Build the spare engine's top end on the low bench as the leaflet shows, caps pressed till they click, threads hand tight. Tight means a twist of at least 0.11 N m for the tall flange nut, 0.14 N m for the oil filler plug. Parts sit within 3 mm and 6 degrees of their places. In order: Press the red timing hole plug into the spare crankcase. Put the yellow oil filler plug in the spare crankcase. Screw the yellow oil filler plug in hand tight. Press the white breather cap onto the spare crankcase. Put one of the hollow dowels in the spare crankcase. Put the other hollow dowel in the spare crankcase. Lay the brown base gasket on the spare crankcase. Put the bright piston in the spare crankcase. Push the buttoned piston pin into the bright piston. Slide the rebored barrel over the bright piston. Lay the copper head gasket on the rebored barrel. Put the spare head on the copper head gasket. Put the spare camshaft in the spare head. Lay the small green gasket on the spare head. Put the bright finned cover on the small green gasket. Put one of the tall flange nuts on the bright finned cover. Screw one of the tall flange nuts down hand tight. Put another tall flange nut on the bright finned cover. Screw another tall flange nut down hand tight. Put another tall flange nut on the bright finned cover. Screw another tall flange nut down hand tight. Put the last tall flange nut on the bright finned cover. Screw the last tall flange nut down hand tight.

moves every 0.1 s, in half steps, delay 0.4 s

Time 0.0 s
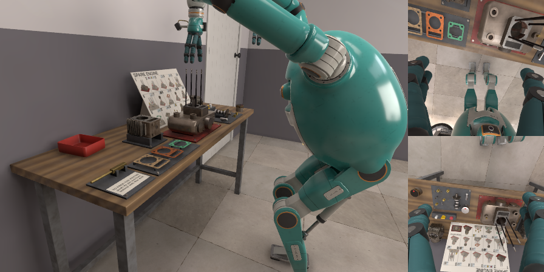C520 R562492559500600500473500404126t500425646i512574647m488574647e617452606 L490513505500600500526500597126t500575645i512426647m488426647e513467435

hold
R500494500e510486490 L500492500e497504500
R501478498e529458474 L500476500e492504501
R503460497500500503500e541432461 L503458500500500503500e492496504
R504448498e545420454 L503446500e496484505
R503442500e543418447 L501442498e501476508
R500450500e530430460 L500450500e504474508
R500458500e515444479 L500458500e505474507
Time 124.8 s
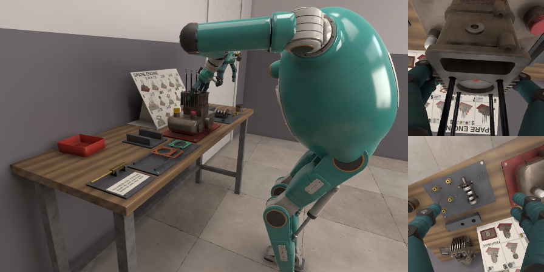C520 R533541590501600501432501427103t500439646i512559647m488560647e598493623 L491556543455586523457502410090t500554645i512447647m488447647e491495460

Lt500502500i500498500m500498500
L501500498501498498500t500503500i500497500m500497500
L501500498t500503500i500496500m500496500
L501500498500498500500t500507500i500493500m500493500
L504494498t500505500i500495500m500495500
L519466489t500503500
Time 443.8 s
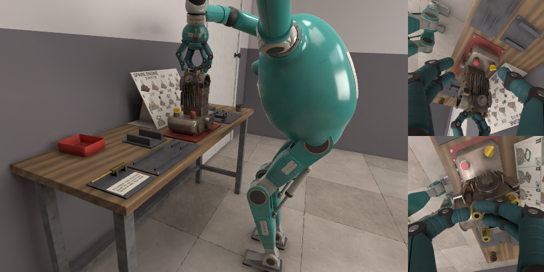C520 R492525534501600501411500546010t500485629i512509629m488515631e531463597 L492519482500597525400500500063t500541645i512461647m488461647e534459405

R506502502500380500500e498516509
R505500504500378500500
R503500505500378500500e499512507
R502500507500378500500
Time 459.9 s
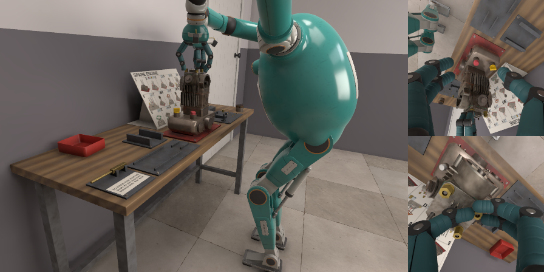C520 R494526536500600501516501401002t500489629i512504628m488514631e530473601 L492519482500597525400500500063t500541645i512461647m488461647e534459405

R494500495500622500500
R493502497500622500500e502486494
R493502499500622500500e504482495
R492502501500622500500
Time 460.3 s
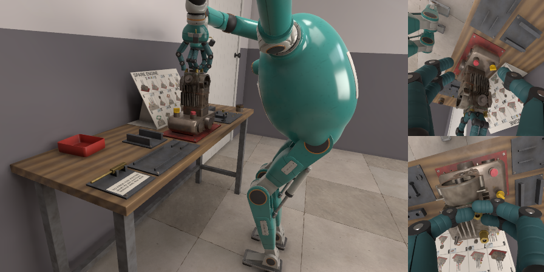C520 R494526535500600501434501425002t500489629i512503628m488514631e530470600 L492519482500597525400500500063t500541645i512461647m488461647e534459405

R493502502500620500500
R492502504500622500500e505480497
R493502505500622500500
R495500506502622501500
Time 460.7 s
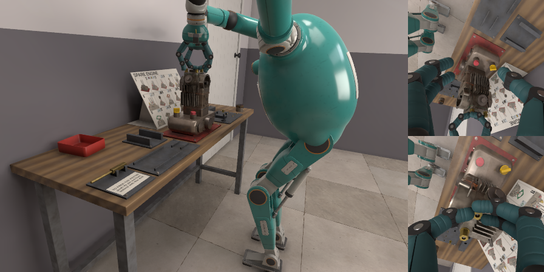C520 R493526534501600501400501505002t500489630i512503628m488513631e530466598 L492519481500597525400500500063t500541645i512461647m488461647e534459405

R497500507500620500500
R498500509500620500500e507478501
R499500507500614500500e507476498
R501500506500572500500
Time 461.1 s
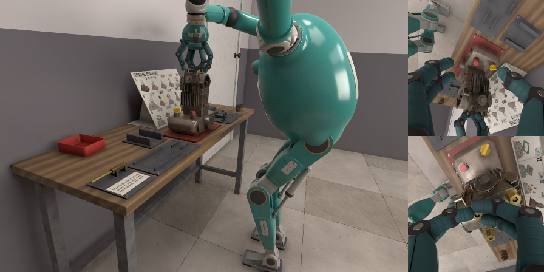C520 R491526535500600501451499587002t500489630i512503628m488513631e531462597 L492519481500597525400500500063t500541645i512461647m488461647e534459405

R500500503500526500500
hold
hold
R502500501500486500500t500504497m500494497
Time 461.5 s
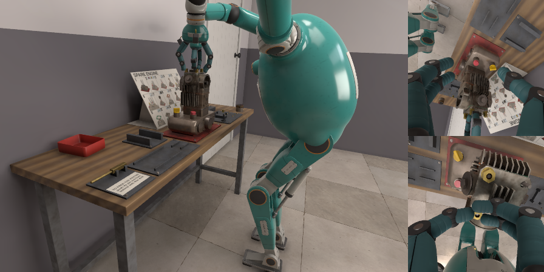C520 R491526536500600501523499597002t500489630i512503628m488513631e533458597 L492519481500597525400500500063t500541645i512461647m488461647e534459405

R500500500500468500500t500502499m500498499
R501500498500434500500t500499500i500501500m500501500
R504500495500400500500t500498500i500502500m500503500e494516501
R504502495500382500500t500496500i500504500m500505500
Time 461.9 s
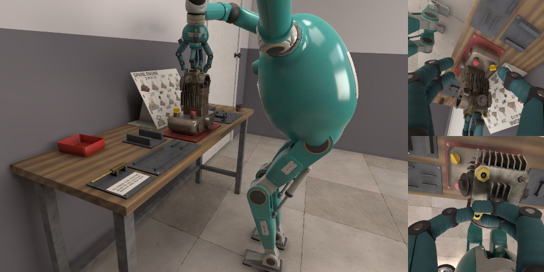C520 R491526536500600501522499598002t500489630i512503628m488513631e533458597 L492519481500597525400500500063t500541645i512461647m488461647e534459405

R504500495500378500500m500503500
R505502497500378500500i500506501m500499500e495520503
R505500497500378500500i500506502
R505500497500378500500i500505502e496516502
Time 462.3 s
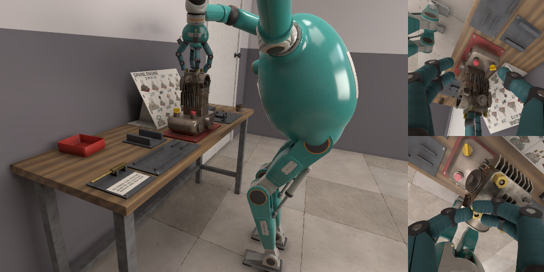C520 R491525535500600501469499595005t500487630i512504628m488514631e532461597 L491519482500597525400500500063t500541645i512461647m488461647e534459405

R504500498500378500500i500504502
R506500502500380500500e498512506
R506500502500380500500t500501500
R505498504500380500500
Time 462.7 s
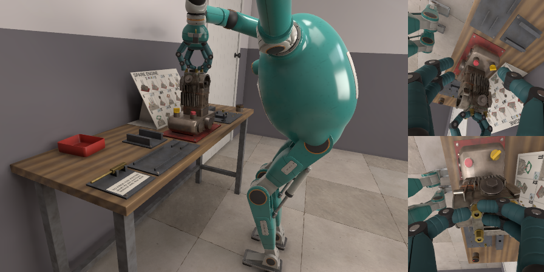C520 R492526534500600501403500524011t500485630i512511629m488514631e530466598 L492519482500597525400500500063t500541645i512461647m488461647e534459405

R505500504500380500500e499512507
R503502505500380500500
R501500506500378500500
R499502507500380500500e498512506
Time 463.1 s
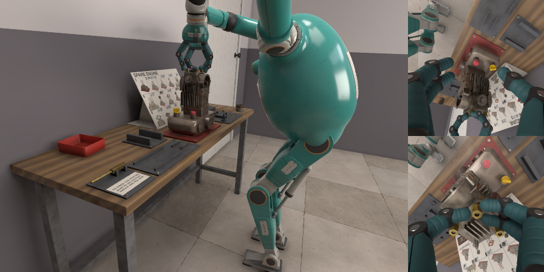C520 R493525535500600501414501449011t500485630i512513630m488514631e530468599 L492519482500597525400500500063t500541645i512461647m488461647e534459405

R499500504500380500500
R498500506500380500500
R496498505500378500500e500506503
R495500503500378500500
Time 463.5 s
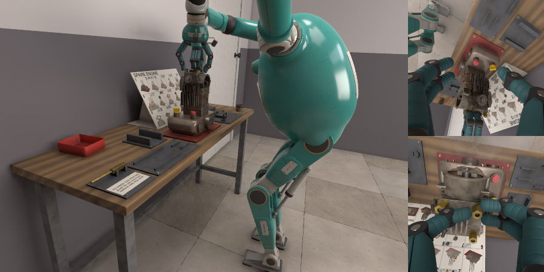C520 R494526536500600501497501400011t500486630i512513631m488514631e530472601 L492519482500597525400500500063t500541645i512461647m488461647e534459405

R495500503502378501500
R496502502500380500500
R494500501500378500500e498506496
R494500498500380500500
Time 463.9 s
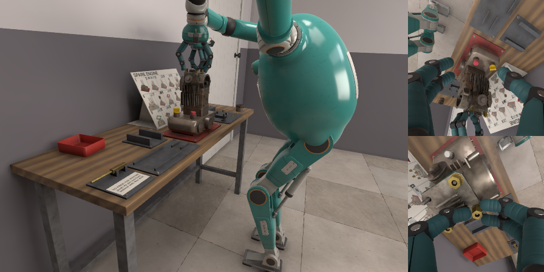C520 R493525537500600501568501427011t500486630i512513631m488514631e529474601 L492519482500597525400500500063t500541645i512461647m488461647e534459405

R495500496500388500500
R497502497500428500500
R497500500500472500500
hold
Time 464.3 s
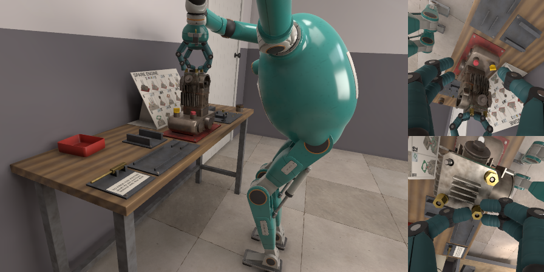C520 R492525537500600501600500507011t500486630i512513631m488514631e529476601 L491519482500597525400500500063t500541645i512461647m488461647e534459405

hold
R500500500500504503500t500504500i500496500m500495500
R500500500500508503500t500505500i500495500
R502500501500512500500t500505500i500495500m500499500
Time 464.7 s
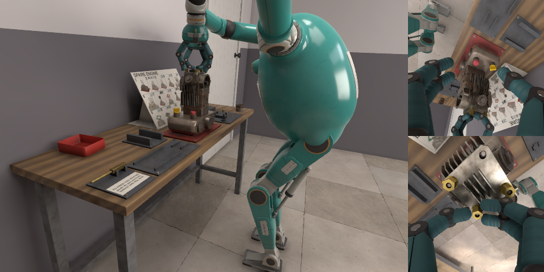C520 R491525537500600501588499548011t500486630i512513631m488514631e529477600 L492519482500597525400500500063t500541645i512461647m488461647e534458405

R502500501500524500500t500499499i500495500
R502502501500562500500t500499499i500495500e502492504
R504502501500600500500t500502498i500499499m500496498
R507500501500616500500t500504498i500500499m500495498
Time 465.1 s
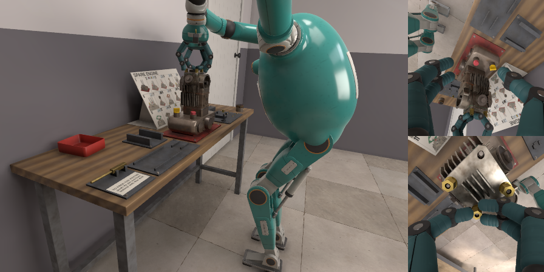C520 R492525537499600501589500545006t500488630i512510631m488513632e529477600 L492519482500597525400500500063t500541645i512461647m488461647e534458405

R506500499500620500500e502490501
R506500499498620499500i500500499
R505500497498620499500t500505497i500499499m500494497
R504500495500620500500m500493497e501486496
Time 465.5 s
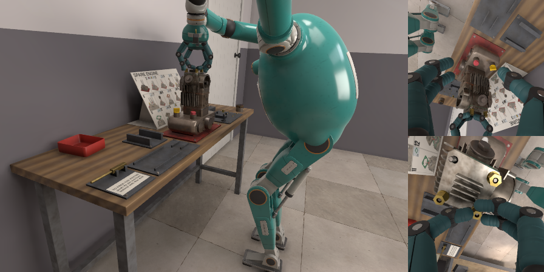C520 R493526537499600501598501482005t500488630i512506630m488513631e529476601 L492519482500597525400500500063t500541645i512461647m488461647e534459405

R504500495500622500500t500506496i500498499
R502500494500622500500
R499500494500620500500t500507496m500492496e501488493
R499500494500620500500
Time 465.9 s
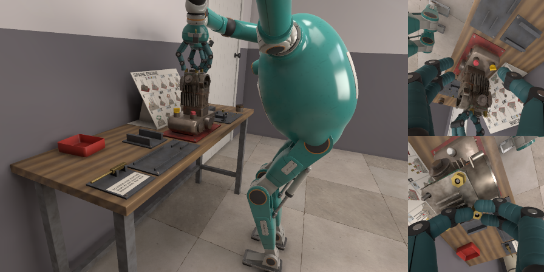C520 R494526536500600501548501412004t500488630i512506629m488513632e529473601 L492519482500597525400500500063t500541645i512461647m488461647e534459405

R497500495500622500500e502486494
R497500495498622499500
R495500496500622500500e502486494
R494500498500620500500
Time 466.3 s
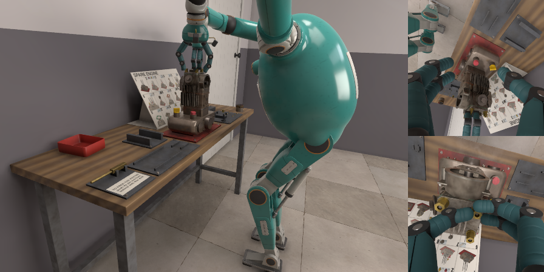C520 R494526535500600502462501408003t500488630i512505628m488514632e530471600 L492519482500597525400500500063t500541645i512461647m488461647e534459405

R494500498500620500500e504482495
R493500499500622500500
R492500501500622500500
R493500502500620500500e504482495
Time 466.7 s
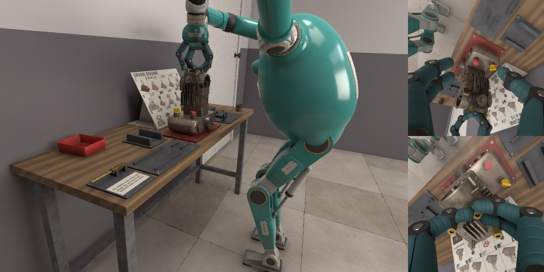C520 R493526534500600501408501461003t500489630i512504628m488514632e530469599 L492519482500597525400500500063t500541645i512461647m488461647e534459405

R493500505500622500500
R495500506500620500500
R495500506500620500500e507476498
R498500506500622500500
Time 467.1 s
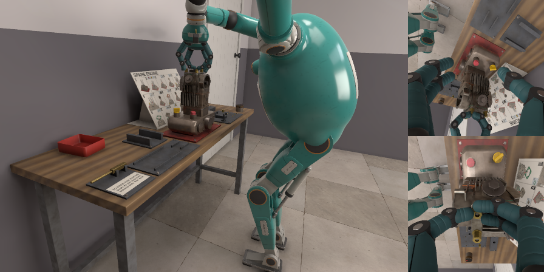C520 R492526534501600501412500548003t500489630i512504628m488514632e530466598 L492519482500597525400500500063t500541645i512461647m488461647e534459405

R499500507502612501500
R499500504500572500500
R500500503500526500500
Rt500506496
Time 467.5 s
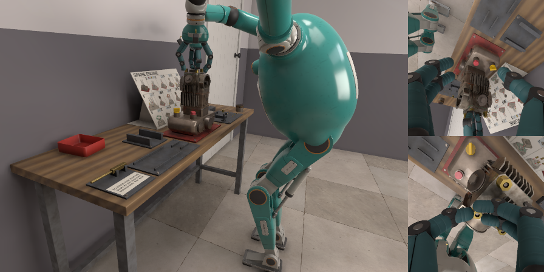C520 R491526535501600501482499598003t500489630i512504628m488514632e532461597 L492519482500597525400500500063t500541645i512461647m488461647e534459405

Rt500504498i500501501m500494497
Rt500503498m500495498
R500500500500488500500t500501499i500501500m500498499
R500500500500470500500t500499500m500501500
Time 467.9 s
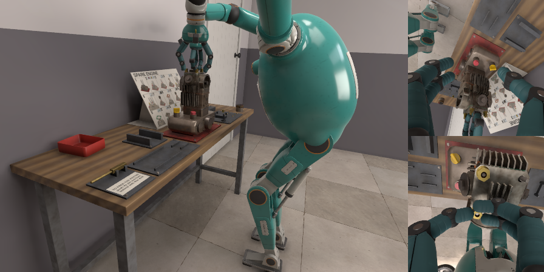C520 R491526536500600501525499597003t500489630i512504628m488514632e532459597 L492519481500597525400500500063t500541645i512461647m488461647e534459405

R501500498500434500500t500498500i500502499m500503500
R501500496500400500500t500496500i500503500m500504500e494514498
R502500494500384500500t500497500i500503500m500503500
R505500494500378500500i500504501m500499500
R505502497500378500500i500505501e494516501
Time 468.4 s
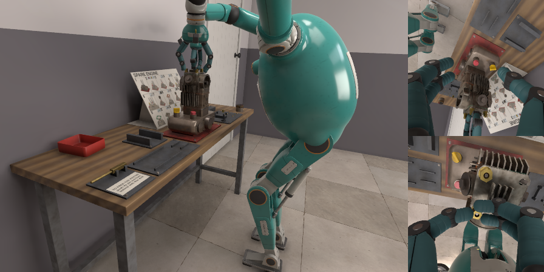C520 R491526536500600501509499600005t500488630i512505629m488514632e532460597 L492519482500597525400500500063t500541645i512461647m488461647e534459405

R505500497500380500500t500500499m500498499
R506498499500380500500i500503501m500499499
R506500499500378500500i500502501m500499499
R504500501500378500500e496514502
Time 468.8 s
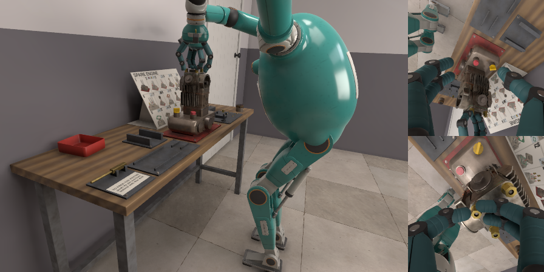C520 R492526535500600501431500572011t500485630i512509629m488516632e531464598 L492519482500597525400500500063t500541645i512461647m488461647e534459405

R504500501500380500500
R506500502500380500500
R505502504500380500500t500501500e499512507
R503500505500378500500
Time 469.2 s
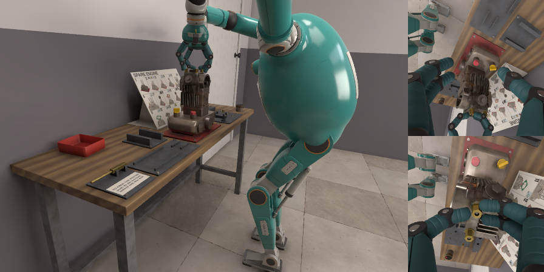C520 R493526534500600501400500502012t500485629i512512630m488514631e530467598 L492519482500597525400500500063t500541645i512461647m488461647e534459405

R502500507500380500500
R499502507500380500500e499512507
R498500506500380500500
R498500506502378501500
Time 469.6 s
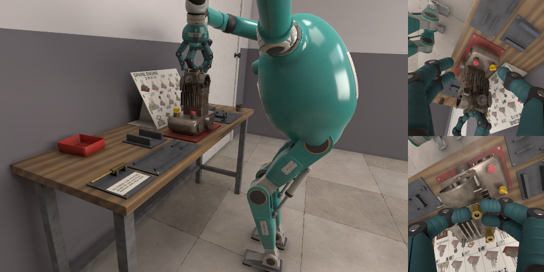C520 R494525535500600501444501417011t500485629i512513630m488514631e530470600 L492519482500597525400500500063t500541645i512461647m488461647e534459405

R497500503500380500500e499508502
R496500502500380500500
R495500503500380500500
R495500503500378500500
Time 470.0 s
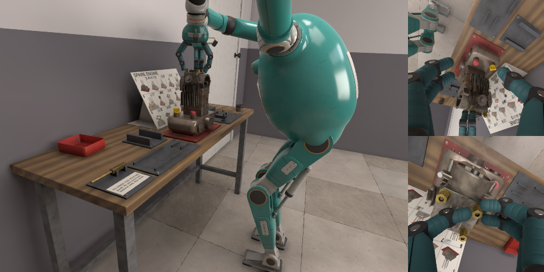C520 R494526536500600501519501402011t500486629i512513630m488514631e530473601 L492519482500597525400500500063t500541645i512461647m488461647e534459405

R494500501500378500500e498506496
R494500498502378501500
R495500496502388501500
R497500497500428500500
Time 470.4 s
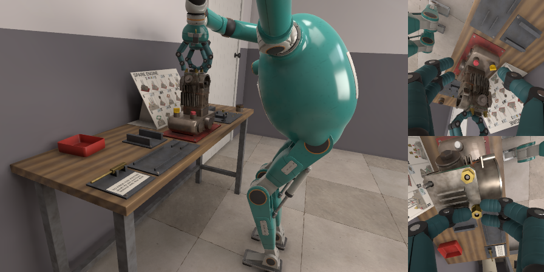C520 R493526537500600501593500463011t500486629i512513630m488514631e529476601 L492519482500597525400500500063t500541645i512461647m488461647e534459405

hold
hold
R500502500500500500500
hold
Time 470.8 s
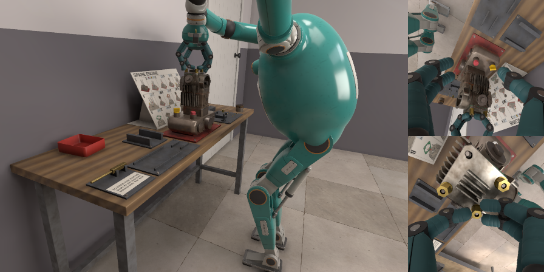C520 R492526537500600501593500537011t500486629i512513630m488514631e529477600 L492519482500597525400500500063t500541645i512461647m488461647e534459405

hold
R502500501500504500500t500504500i500496500m500496500
R502500501500508500500m500495500
R499500502500512500500t500504500i500495500m500495500
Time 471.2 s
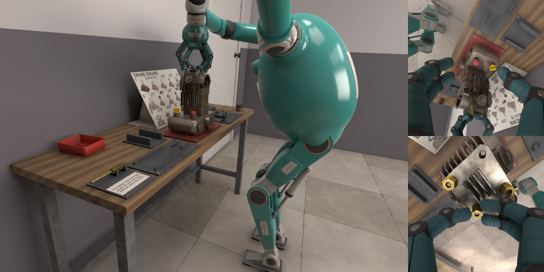C520 R492525537500600501588500548011t500486629i512513630m488514631e529477600 L492519482500597525400500500063t500541645i512461647m488461647e534459405

R500500500500524500500t500499500i500495500m500500499e502492501
R502502501500562500500i500495500m500500499
R504502501500600500500t500500499i500501500m500498499
R504500501500616500500t500503498i500500499m500496498e502490504
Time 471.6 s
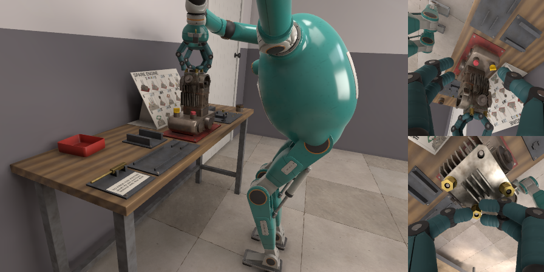C520 R492525537500600501589500545006t500488630i512510630m488512631e529477600 L492519482500597525400500500063t500541645i512461647m488461647e534459405

R506500499500620500500t500505497i500499498m500494497
R506500499500622500500t500506497i500496498m500493497
R504500498500622500500e501490498
R504500495500620500500
